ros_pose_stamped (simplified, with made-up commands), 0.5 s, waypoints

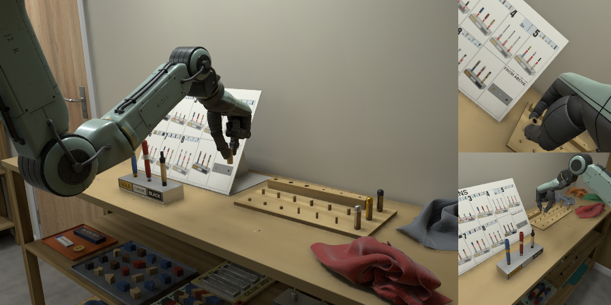R 580 248 141, 7 2 -100, 89 44 7, 1, tips 19 42 148, 21 70 150, 9 54 75, -14 52 67. Camera 134 -702 414, 41 88 -26, 90 -43 -4
pose: {position: {x: 0.5802, y: 0.2482, z: 0.1415}, orientation: {x: 0.528, y: 0.848, z: 0.029, w: 0.024}}
gripper: {position: 0.0008}
thumb: {thumb_x: 0.0195, thumb_y: 0.0423, thumb_z: 0.1478}
index: {index_x: 0.0214, index_y: 0.0702, index_z: 0.1497}
middle: {middle_x: 0.0085, middle_y: 0.0543, middle_z: 0.0754}
ring: {ring_x: -0.0142, ring_y: 0.0516, ring_z: 0.0672}

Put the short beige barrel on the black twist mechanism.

pose: {position: {x: 0.4785, y: 0.3419, z: 0.1837}, orientation: {x: 0.524, y: 0.851, z: 0.028, w: 0.017}}
gripper: {position: 0.0002}
thumb: {thumb_x: 0.0213, thumb_y: 0.0552, thumb_z: 0.1439}
index: {index_x: 0.0234, index_y: 0.0574, index_z: 0.1456}
middle: {middle_x: 0.0085, middle_y: 0.0538, middle_z: 0.0756}
ring: {ring_x: -0.0143, ring_y: 0.0516, ring_z: 0.0671}
